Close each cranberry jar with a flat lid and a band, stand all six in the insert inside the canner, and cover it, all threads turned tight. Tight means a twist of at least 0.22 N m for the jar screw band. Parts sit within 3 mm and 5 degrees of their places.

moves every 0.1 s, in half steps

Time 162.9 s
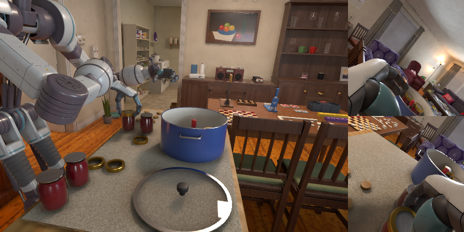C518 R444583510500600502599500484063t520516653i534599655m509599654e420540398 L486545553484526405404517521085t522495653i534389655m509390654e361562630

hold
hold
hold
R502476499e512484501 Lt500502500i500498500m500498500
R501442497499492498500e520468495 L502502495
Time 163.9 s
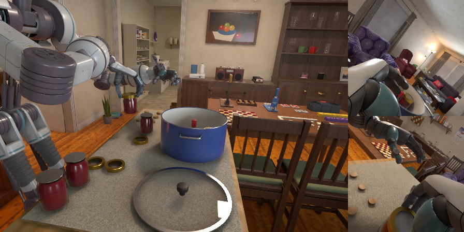C518 R447556506507600506594491534063t521516653i534600655m509599654e420518378 L488545533466528410409512539088t521496653i534388655m509388654e378563624

R551434427506420484500e413410351 L519504369511540508500e621508420
R552450424506428484500e414420375 L515500384511536508500e612492429
R549460430506436484500e426428405 L511500397508532507500e596490432
R545468436504442485500e442426430 L511504406507528505500
R546472443503448488500e459426451 L506506415507524505500
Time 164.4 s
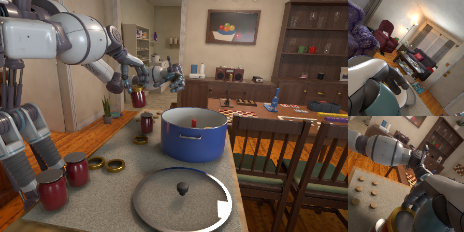C518 R458545490515598513558481579063t521516653i534600655m509599654e402497350 L490546505439530427424503565088t521496653i534388655m509388654e406563604

R543474446503454488500e468440466 L498506426506522504500
R538480449500456487500 L491510431506522504500
R537480451500458487500e482502486 L486508429504520505500
R538478449499464489500e485520492 L466514423504514503500
R539480448500472491500e488522493 L439528418503508501500
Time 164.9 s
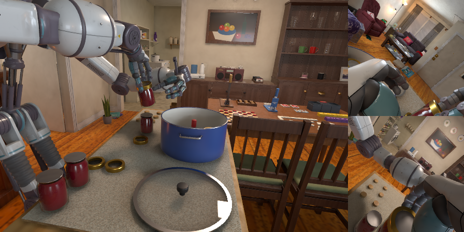C518 R470539475520596520515476596063t521516653i534600655m509599654e396492344 L487549484423530443439496579088t521496653i534388655m509388654e417562590

R527482463499482494500e494510496 L438526436
Re497502499 L456516463
L479504488
hold
hold
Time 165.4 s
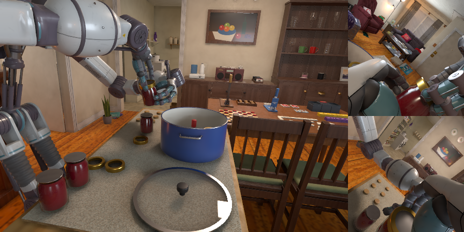C518 R473536470521595522507477597063t522516653i534600655m509599654e395493344 L477552474423531444440496580088t521496653i534388655m509388654e413566588

R502498499
hold
hold
R497498499 L498500501
L497500499
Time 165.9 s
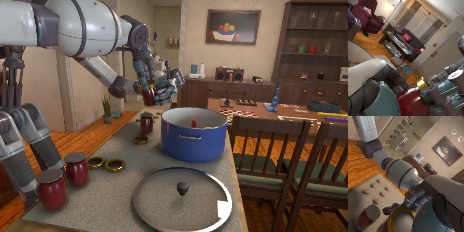C518 R473536470521595521507477597063t522516653i534600655m509599654e395493344 L477553474423530444440496580088t521496653i534388655m509388654e413566588

hold
hold
hold
R500498500497476495500 L490502494t500497500i500502500m500503500
R498496501490450489500 L481506487t500495500i500504500m500505500
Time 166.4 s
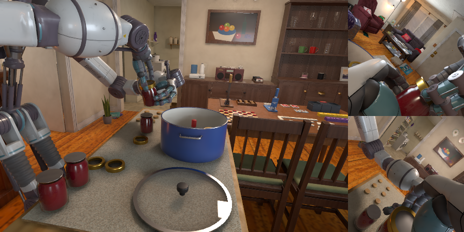C518 R473536470521595522501478597063t522516653i534600655m509599654e396494345 L476553474423530444440496580088t521496653i534388655m509388654e413567588

R499498503486426485500e554510543 L476510483499500503500t500495500i500504500m500505500
R501496502482412480500 L479510484t500495500i500505500m500505500
R501498502479404479500e578492569 L479510484t500495500i500505500m500505500
R499496503477402480500 L478508486498500501500i500505500m500505500
R499496503477402480500e576474579 L479508488t500496500i500505500m500505500
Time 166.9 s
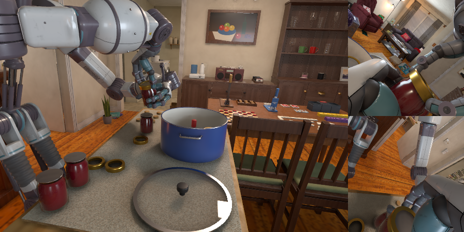C518 R473537470521595523430498571063t522517653i534600655m509599654e412494359 L470555469422529444441495580073t522488653i534395655m509396654e410570587

R497496504477402480500 L484506490t500496500i500505500m500505500
R498496501477402480500e560462573 L490500494t500496500i500505500m500505500
R498498501477402480500 Lt500496500i500505500m500505500
R500496500476402478500e545458561 Lt500496500i500505500m500505500
R497498499476406478500e536454552 Lt500496500i500505500m500505500
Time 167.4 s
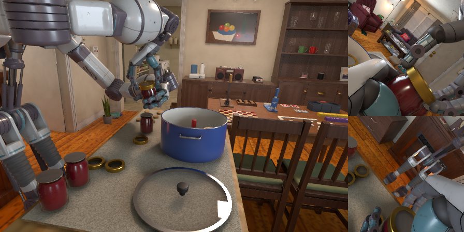C518 R473537471519596522403522489063t522517653i534600655m509600654e426487376 L468556468422529444440496580060t522483653i534403655m509404654e408571587

R497496499480418481500e524446537 Lt500496500i500505500m500505500
R497494499484436485500 Lt500496500i500505500m500505500
R499496498489464492500 Lt500496500i500505500m500505500
Lt500496500i500506500m500505500
Lt500496500i500505500m500505500
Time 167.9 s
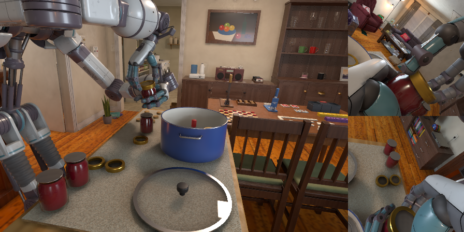C518 R472537470519596520422527444063t522517653i534600655m509600654e430479382 L468556468422529444440496580046t522477653i534411655m509412654e408571587

R499498498 Lt500496500i500501500m500505500
Lt500501500i500499500m500505500
Lm500505500
Lt500501500m500505500
Lm500505500
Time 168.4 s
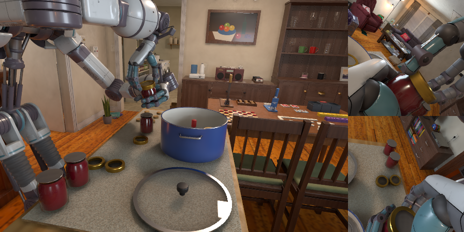C518 R472537470519596520422527444063t522517653i534600655m509600654e430479382 L468556468422529444440496580042t522477653i534411655m509419655e408571587

Lm500505500
Lm500505500
Lm500505500
Lm500505500
Lm500505500
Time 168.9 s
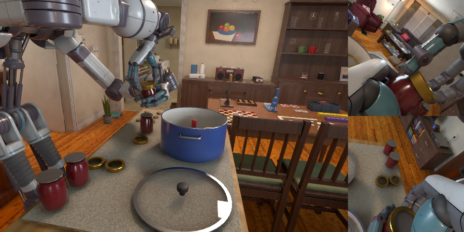C518 R472537470519596520422527444063t522517653i534600655m509600654e430479382 L468556468422529444440495580038t522477653i534411655m509426655e408571587

Lm500505500
Lt500495499i500502499m500501499
R500498500501504502500 L500500500t500490499i500504499m500502498
R500498500504522505500e495502494 L500500500500496500500t500486498i499506499m500504497
R500498500511546508500 L502500499499492498500
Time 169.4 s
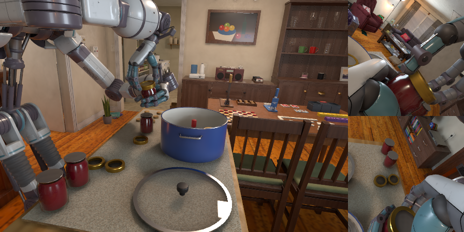C518 R472537470519596520418527449063t522517653i534600655m509600654e429480382 L468556468423529443440496580031t521473653i534414654m509429654e408571587

R500496500516572515500e484522470 L502500499498488496500t501490499m499505498
R498500501520588519500 L501502497496486497500
R500498500521596521500e466534448 L503500496496484497500
R500494500521596521500 L505496496496484497500t502491499
R500496500523596520500e448530432 L503498496496484497500
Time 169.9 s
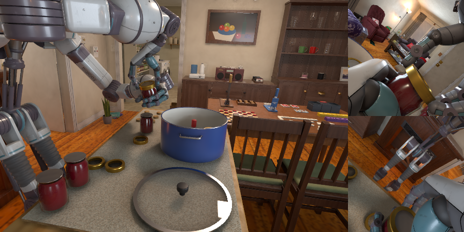C518 R473537470520596520404515525063t522516653i535600655m509599654e422487371 L469556467432529433430500571030t520472653i533415654m508429653e402574590

R498500501523596520500t502533494i497482497m500486497 L501502497496484497500
R497498499523598520500e431526425 L503500496496484497500
R497496499523598520500e425518423 L503498496497484499500
R497496499525596519500e423510426 L503498496499484498500
R497500499525594519500 L501502497498484496500
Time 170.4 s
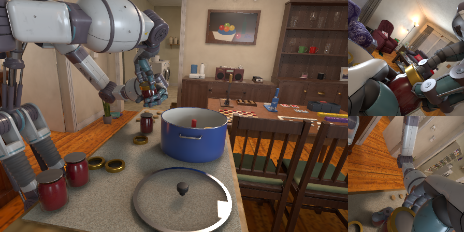C518 R474537470520596520459490591063t521516653i534599655m509599654e406492352 L470556466443529423420504560030t521472653i533415654m508430653e395577592

R498496501521584516500e433490443 L501498497496486497500
R496498502518572514500 L501500497497490499500
R496498502517566512500 L502500499499490498500
R498498501514560511500e466472474 L502500499499490498500
R498498501513554509500 L502500499499492498500
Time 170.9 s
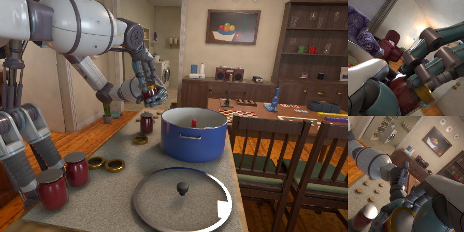C518 R474537470521596521521475595063t521516653i534599655m509599654e393487342 L471556465452528417415507552030t521472653i533415654m508430653e390579593

R496496502512550507500e478510486 L502498499499492498500
R496498502511550510500e480556490 L501500497499492498500
R496498502512556512500e484582499 L501500497499490498500
R498496501514562511500 L504498498497490499500
R498498501514566511500 L502500499497490499500
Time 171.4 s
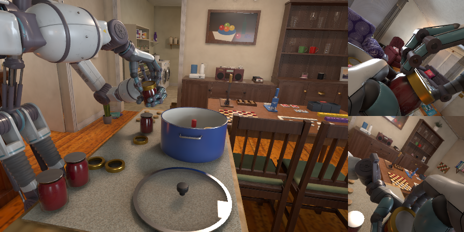C518 R473537470520596521565471570063t520516653i533599655m509599654e389499341 L472556465459528413411510545030t521472653i533415654m508430653e386580593

R496498502514572511500 L502500499497490499500
R496496502515578513500 L502498499499488498500
R499496503517586516500e550548549 L504500500498486496500
R498496501518594518500t508534494 L504498500496484497500
R496498502515586517500e574534571 L505500502496484497500i500504500m500502500
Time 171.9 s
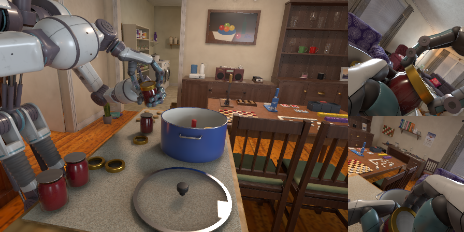C518 R473537469521595521597477508063t516516653i534599655m510600654e397512350 L473556464469526409407512535028t522471653i533415654m508431653e382583593

R496498502511572515500t510534494e570508564 L504498503496486497500
R498498501507548510500
R497496499 L501496502499496498500
Rt511534494
L500500500
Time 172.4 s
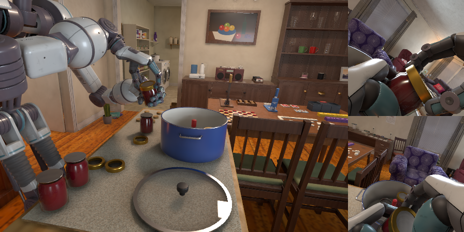C518 R473538470522595520593486465063t517517653i534599655m510600655e406514359 L474555465475525407405514529029t522472653i533415654m508431654e380584593

Lt500492499i500503499
R500496500 Lt500496500i500501500m500501500
Rt512534494 L501502502t500501500i500499500m500499500
R497494499 L501504502
R497492499 Li500499500
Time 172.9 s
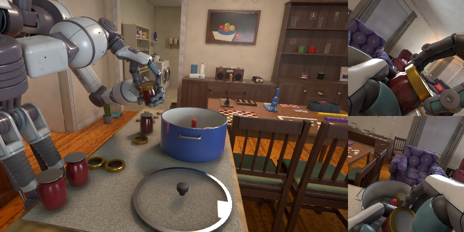C518 R473538470522596520593486465063t525516653i534600655m509599654e406514359 L474556465475525406405514529032t522474653i533414654m508429654e379584593

R496480495t503534493m499487497e504484500 L500506500t500500499i500499500m500499500
R492464493500502500500e505476496 L501508502t500501500i500498500m500498500
R488444488e503468492 L504512503t500505500i500494500m500492500
R487432486t500534493e503464492 L502516504t500510501i500489500m500484500
R511426481500496500500e501458488 L502514504t499513500i500488500m500480500
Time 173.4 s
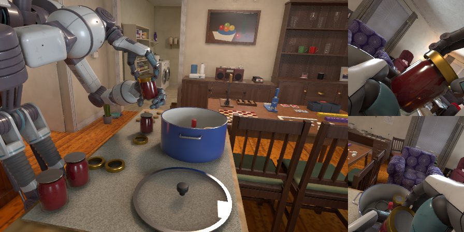C518 R471527467522596520592486464063t526516653i533600655m508598654e407508358 L475558465476525406405514528044t522478653i534407654m508421654e378584592

R546428476497492499500t499534493e501458488 L502514504t500512500i500489500m500479500
R579446475490468498500e490460478 L509504523t500511500i500490500m500482500
R599468479482438495500e476466469 L515490550t500510500i500490500m500485500
R600492481480424494500e472472469 L518482575t500509500i500490500m500488500
R590504484482424495500e480470476 L516478585500498500500t500505500i500494500
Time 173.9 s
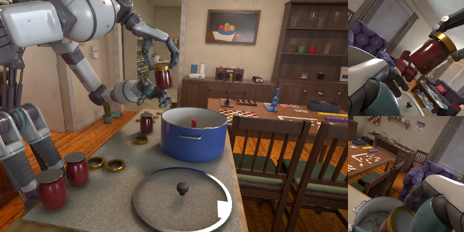C518 R490516462516597515599483502063t524516653i533600655m508599654e405498352 L477558474476525406405514528083t521495653i534390654m509394654e377582598

R582512485485426496500e492478488 L515478588t500502500i500499500
R564530489487428495500t500533493e499496498 L514482589t500499500
R541552494489430496500e502514504 L513484587499498498500t500498500i500502500
R525568497490430498500e504522509 L511484588t500497500
R513578498488430499500 L508486587499498498500
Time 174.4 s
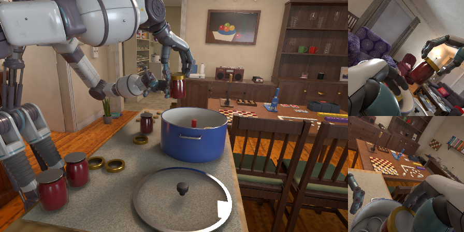C518 R504527459510599510576486564063t522516653i533600655m508599654e405497353 L481553498478525406405515526086t521496653i534389654m509390654e372576611

R504580500489430501500 L507484590499498498500
R502582504490428503500 L506486590500498500500
R500586504488424503500 L508484596500498500500
R502588504489420505500e546568573 L511484601499498498500
R500592504490422507500t500533493m501487497e547576584 L510486608499496498500
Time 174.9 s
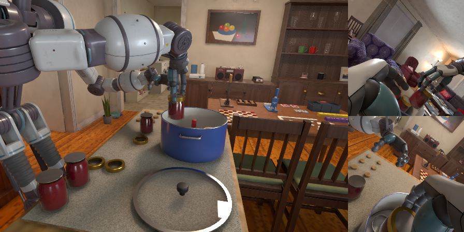C518 R505549459504600504519496598063t522516653i533600655m508599654e413509364 L483549523481526405404516523085t521495653i534390654m509390654e366571620

R498592505492438506500e540556574 L510482617
R499572503494458505500e528526553 L511478621499498498500
R498538501496478502500e516510528 L510480608499498498500
R497512499e507502510 L506488582
L502492541
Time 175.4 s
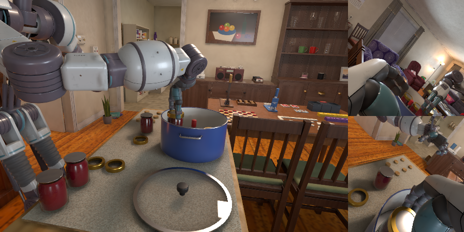C518 R505565460500600501485499599063t520517653i533600655m509600654e419518376 L486545551484525405404517521085t521495653i534390654m509390654e361566627

hold
hold
hold
hold
hold
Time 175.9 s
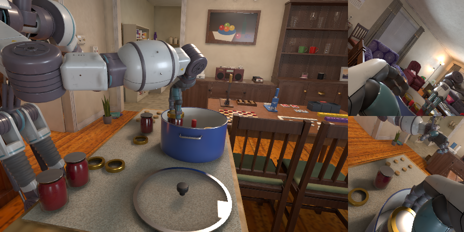C518 R505565459500600500485500599063t520517653i533600655m509600654e419517376 L486545552484525405404517521085t521495653i534390654m509390654e361565627

R500532500 L498500501
R504564500t503533494m500486497
R503576501
R504554500
R500534500
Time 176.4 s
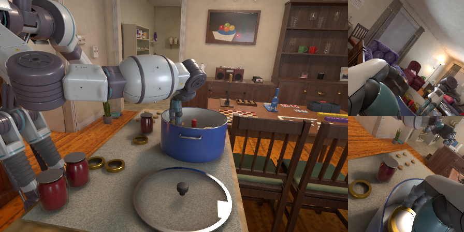C518 R506578459500600500485500599063t520517653i533600655m509600654e418524378 L486545553484525405404517521085t521495653i534390654m509390654e361565627

R496520502e499504503
R498506501e502496499
hold
hold
hold
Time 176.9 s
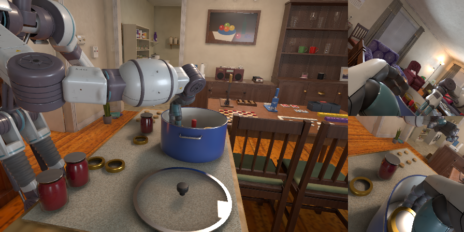C518 R506581459500600500485500599063t520516653i533600655m509600654e418524379 L486545553484525405404517521085t521495653i534390654m509390654e361565627

Rt503525496i499486498m500489498
Rt501509500i500495500m500496500
Rt500499500i500501500m500501500
R498496501
R500484500i500501500m500501500
R500466500t500501500i500501500m500501500
R500444500t500498500i500503500m500503500
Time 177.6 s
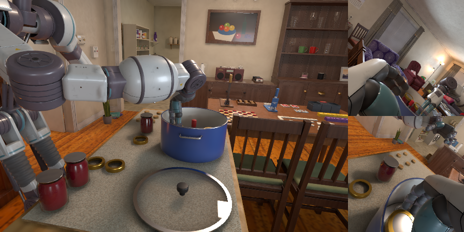C518 R506576459500600500485500599067t520514653i534602655m509601655e418523378 L486545553484525405404517521085t521495653i534390654m509390654e361565627

R497426499t500494500i500506500m500506500
R490408494498496501500t501495500i500504500m500504500e507458483
R476402487498492501500t501498500i500501500e500454473
R441436470501490502500e472474451
R410484455501490502500e444500429 L500498500
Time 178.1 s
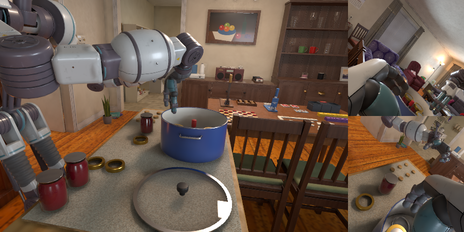C518 R497556455500600500480501598075t521510653i534606655m509606655e417514371 L486545553484525405404517521085t521495653i534390654m509390654e361565627

R394524444501488502500t501501500e426518420
R392540445501488502500e423524426
R395548448501488502500e419522432
R396550450501488502500e417518438
R396554450502488504500e416516440
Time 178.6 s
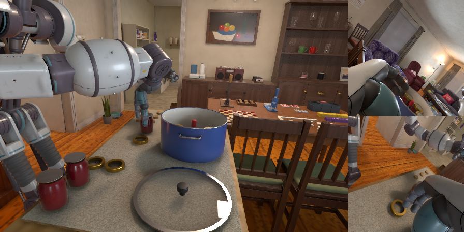C518 R472566443501600500471501596075t521510653i534605655m509606655e396519352 L486545553484525405404517521085t521495653i534390654m509390654e361565627

R395554448502488504500e415512443
R395554448499488503500e415508448
R395552448499490503500e412502451
R396552450501490502500e411496454
R399552451501490502500e413494457
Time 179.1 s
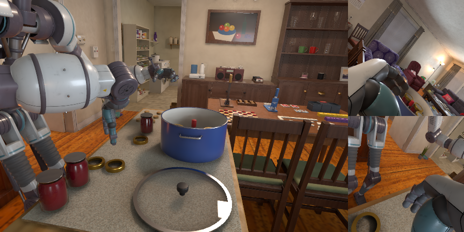C518 R445580430500600500461500592075t521510653i534605655m509606655e373520338 L486544553484525405404517521085t521495653i534390654m509390654e361565627

R413544457501492502500e425490465
R432534468
R463520482501498502500
R488508493
hold
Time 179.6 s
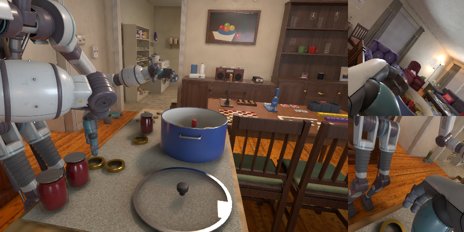C518 R430587422500600501458499591075t521510653i534605655m509606655e360518332 L486544553484525405404517521085t521495653i534390654m509390654e361565627

R503498501498500501500
hold
hold
R500526500t500498500i500502500m500501500
R500550500
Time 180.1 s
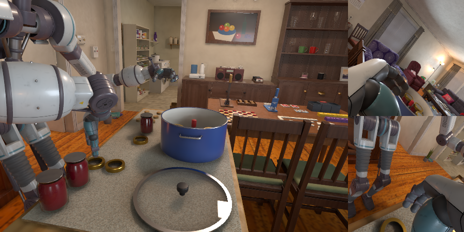C518 R430589423500600500458500591075t521510653i534606655m509606655e360519332 L486544553484525405404517521085t521495653i534390654m509390654e361565627

R500564500
R502558499m500501500
R499546498
R497532499
R500520500
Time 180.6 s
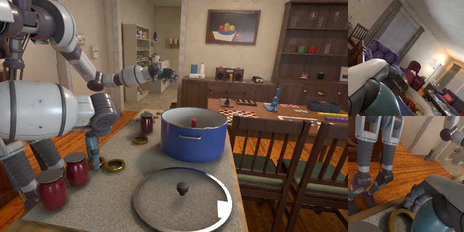C518 R430603422499600500458500591078t521509653i534607655m509607654e360524335 L486544553484525405404517521085t521495653i534390654m509390654e361565627

R500514500
R500508500
hold
R500506500
R500506500500500500500
Rt500502500i500498500m500499501
R500504500t500505500i500495500m500495501
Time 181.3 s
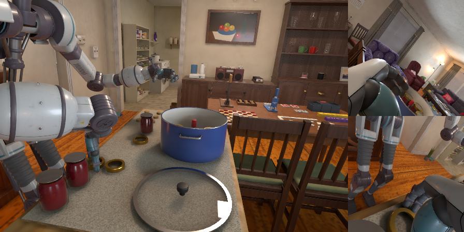C518 R430603422500600500458500591078t521508653i534607655m509607654e360525335 L486545553484525405404517521085t521495653i534390654m509390654e361565627

R500502500
Rt500505500i500495500
R501502497t500505500i500495500m499495500
Ri500495500m499495500
Rt500499500i500499500m500494500
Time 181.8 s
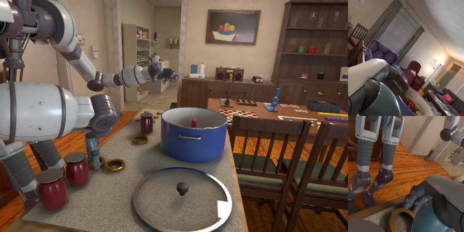C518 R430603423500600501458499591068t521513653i534600655m509603655e360525335 L486545553484525405404517521085t521495653i534390654m509390654e361565627

Rt500499500m500495500
Ri500501500m500494500
hold
Rm500494500
Rt500501500m500499499
Rt500505500i500498500m500497499
Rt500509500i499496500m500496499
R500496500
R498468501500494500500e507484497
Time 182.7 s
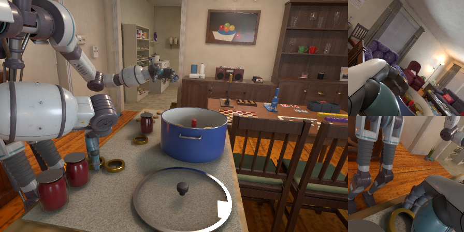C518 R430603422500600500458500591065t521514653i534600655m509599655e360525335 L486545553484525405404517521085t521495653i534390654m509390654e361565627

R500436500500482500500i500496499m500495499e518474496
R501414497500448500500e546476509
R497410495500416500500e573484523
R494410478498396501500e578480525
R489416459499392503500e565474520
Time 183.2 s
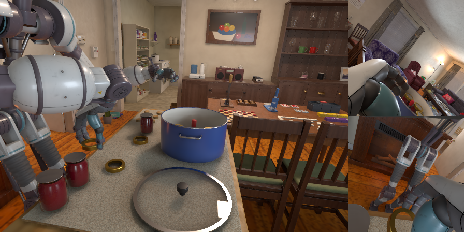C518 R429581419501600500412501547065t521514653i534599654m509599654e372519337 L486545553484525405404517521085t521495653i534390654m509390654e361565627

R483424442499390503500e545468510
R478436431496394502500e526456499
R475452430496412502500e510430484
R479460437496434502500e500408478
R487478460497462504500e499434485
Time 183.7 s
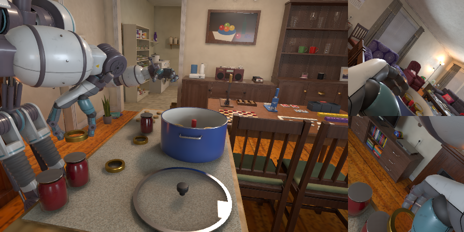C518 R424567404501600500403501475065t521514653i534599654m509599654e376503334 L486544553484525405404517521085t521495653i534390654m509390654e361565627

R495492485e503472496
hold
R502500499498500501500
R501502497
R508520479e496488495
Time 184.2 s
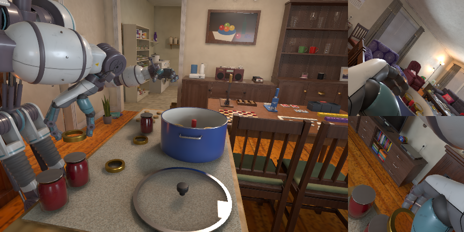C518 R423566402500600499405499469065t521514653i534599654m509599654e376500334 L486545553484525405404517521085t521495653i534390654m509390654e361565627

R516542459e494474492
R516552459e497472493
R510550475e504480498
R504538489e507486501
R501524497e507490501
